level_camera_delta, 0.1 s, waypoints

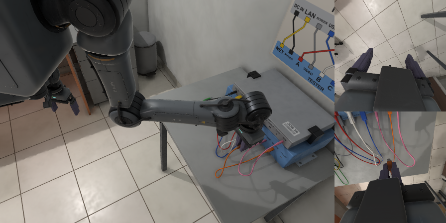R 260 675 415, 10 99 4, 43 0 -90, 12. L -444 784 660, 0 100 0, 98 0 -19, 94. Base. Camera 1604, 1 77 64, 100 -1 0

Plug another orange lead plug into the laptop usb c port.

R541494551500501499488 L500500500 B500500500
